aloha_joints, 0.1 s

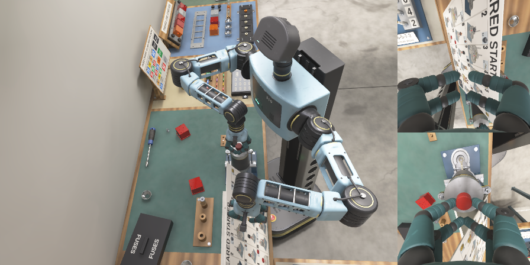R joints 95 14 -90 126 -90 85 150, 273 36 1009, 6 7 -100, -79 61 0, 22, tips 19 -19 130, 19 19 131, -19 6 126, -19 -6 126. L joints 111 78 -95 118 -79 101 1, 396 330 1081, 0 0 -100, 78 -63 0, 11, tips 19 14 109, 19 -14 109, -19 -13 109, -19 13 109. Torso joints 723. Base. Camera 571 689 2124, -14 -59 -80, -89 43 -16
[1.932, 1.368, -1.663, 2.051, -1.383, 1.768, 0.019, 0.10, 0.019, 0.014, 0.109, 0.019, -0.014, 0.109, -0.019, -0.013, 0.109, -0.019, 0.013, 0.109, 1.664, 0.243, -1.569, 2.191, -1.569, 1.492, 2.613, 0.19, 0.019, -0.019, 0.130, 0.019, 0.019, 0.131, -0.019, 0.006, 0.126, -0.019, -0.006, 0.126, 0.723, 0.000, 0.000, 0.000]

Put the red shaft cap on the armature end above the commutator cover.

[1.932, 1.368, -1.663, 2.051, -1.383, 1.768, 0.019, 0.11, 0.019, 0.014, 0.109, 0.019, -0.014, 0.109, -0.019, -0.012, 0.108, -0.019, 0.013, 0.109, 1.655, 0.243, -1.584, 2.192, -1.587, 1.482, 2.615, 0.06, 0.019, -0.004, 0.124, 0.019, -0.005, 0.121, -0.019, -0.003, 0.122, -0.019, 0.003, 0.122, 0.723, 0.000, 0.000, 0.000]
